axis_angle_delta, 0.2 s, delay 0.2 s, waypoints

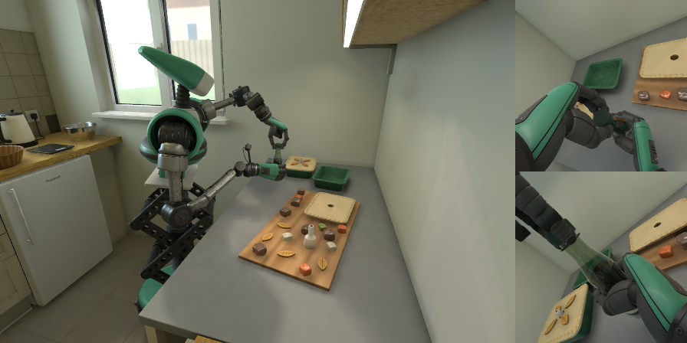R 489 -14 113, 68 71 -16, 72 -69 1, 0, tips 15 41 121, 20 52 123, 4 48 122, -12 51 122, -27 62 109. L 459 -48 222, 0 -1 -100, -99 -14 0, 21, tips 18 -27 124, 25 -64 126, 5 -62 125, -10 -43 56, -22 -42 51. Base. Camera 255 -1169 540, 9 93 -36, 100 -10 0

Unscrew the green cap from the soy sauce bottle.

right position: 0.0 0.1 0.0; rotation: -0.97 0.25 0.07 0.6; thumb: 0.1 1.8 -0.7; index: 0.0 -0.9 -0.4; middle: 0.0 -0.2 -0.2; little: 0.1 -0.3 0.0
left position: 0.0 -0.1 0.1; rotation: 0.14 0.11 0.98 3.1; gripper: 0.9; thumb: 0.0 0.1 0.0; index: 0.0 -0.1 0.0; middle: 0.0 -0.1 0.0; ring: 0.0 0.0 0.0; little: 0.1 0.1 0.0
base: 0.0 0.0 0.0
